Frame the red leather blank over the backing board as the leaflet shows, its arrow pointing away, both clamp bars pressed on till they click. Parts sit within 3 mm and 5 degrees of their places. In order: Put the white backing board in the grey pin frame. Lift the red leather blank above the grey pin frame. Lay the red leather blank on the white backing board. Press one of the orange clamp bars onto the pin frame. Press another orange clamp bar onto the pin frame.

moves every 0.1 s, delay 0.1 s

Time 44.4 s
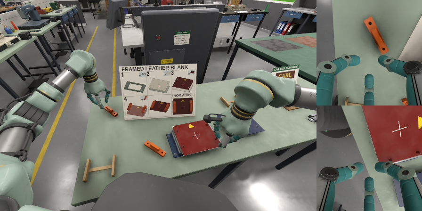C544 R562607314500600500556500583025t500479646i518510647m482510646e624547281 L424616375500600501562499579038t500527647i523486647m477486647e395577313

hold
hold
hold
R493500500t500494500i506504500m494503500
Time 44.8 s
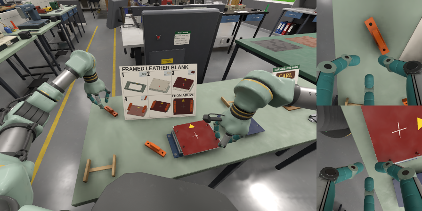C544 R562607314500600500556500583025t500479646i518510647m482510646e625547281 L424617375500600501562499579038t500527647i523486647m477486647e396577312

R483502502
R467504505m495503500
R454506507t500498500i502501500
R442508509
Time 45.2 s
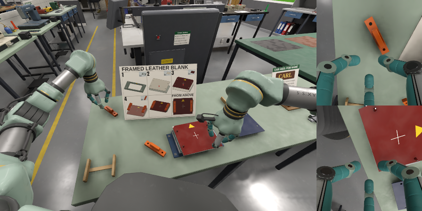C544 R555608315500600500556500583037t500474646i523513647m477513646e621547285 L424617375500600501562499579038t500527647i523486647m477486647e396577313

R434509511
R430510512
R429510512
R429510511e432513534
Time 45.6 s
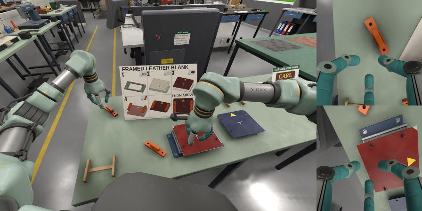C544 R533611319500600500556500583038t500473646i523513647m477513647e604550299 L424617375500600501562499579038t500527647i523486647m477486647e396577312

R429510511e432514528
R431511510e432513523
R437514510e436514517
R453523507
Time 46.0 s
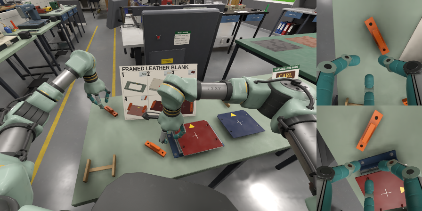C544 R509615323500600500556500583038t500473646i523513647m477513647e581553310 L424617375500600501562499579038t500527647i523486647m477486647e396577312

R470532504
R487535501
R496529499
R500517499
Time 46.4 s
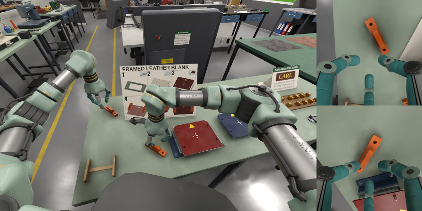C544 R499626325500600500556500583038t500473646i523513647m477513647e568560312 L425617375500600501562499579038t500527647i523486647m477486647e397577312

hold
R500501499
hold
hold
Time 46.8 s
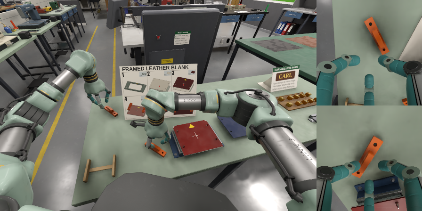C544 R499629325500600500556500583038t500473646i523513647m477513647e568563312 L425617375500600501562499579038t500527647i523486647m477486647e396577312

hold
hold
R502499498
R503499498
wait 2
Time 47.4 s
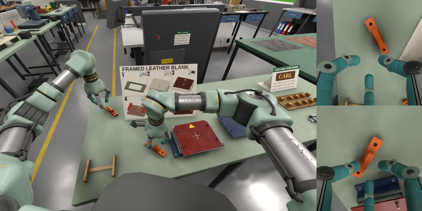C544 R499629325500600500556500583038t500473646i523513647m477513647e568563312 L425617375500600501562499579038t500527647i523486647m477486647e396577312

hold
R500505498
R499512498
R499519497
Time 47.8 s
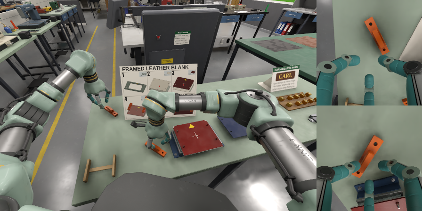C544 R499630325499600500556500583038t500473646i523513647m477513647e568564312 L425617375500600501562499579038t500527647i523486647m477486647e396577312

R499519497500499499500t500504500i496498500m504498500
R499514497i495497500
R499507498t500505500i495497500m504498500
Rt500505500i495497500m504498500
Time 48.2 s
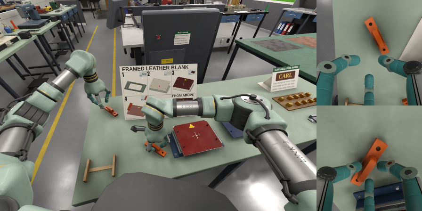C544 R498636324500600500555500583031t500477646i520512647m479512647e567567312 L425617375500600501562499579038t500527647i523486647m477486647e396577312

Rt500504500i495497500m504498500
Rt500504500i495497500m504498500
Rt500505500i495497500m504497500
Rt500499500i494497499m504497500
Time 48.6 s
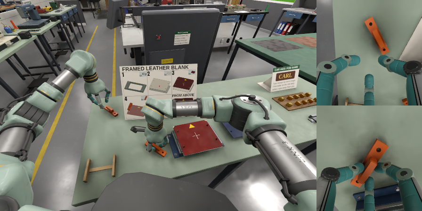C544 R498637324500600500555500583021t500481647i515509647m484510647e567568312 L425617375500600501562499579038t500527647i523486647m477486647e396577312

Rt500499500i499499499m505497500
Rm505497500
R501499499m505497499
Rm506496500
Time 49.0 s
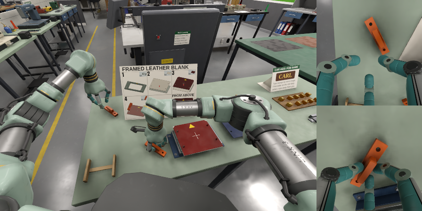C544 R498637324500600500555500583018t500480647i513508647m487508647e567568312 L425617375500600501562499579038t500527647i523486647m477486647e396577312

Rm506496499
Rm506496499
Rt500506498i495497498m506496496
Rt500514494i486492492m513491490
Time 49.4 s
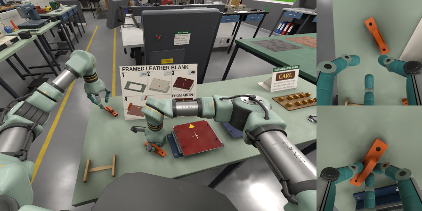C544 R498637324500600500555500583015t500479647i514508647m492506648e567568312 L425617375500600501562499579038t500527647i523486647m477486647e396577312

R501497499t500520490i478488486m520486484 L501498500
R501490499t500521489i481488487m519484484 L503498508
R501480499t500521489i485489489e501492501 L505500518
R501465499501501501500i483489487 L507512524
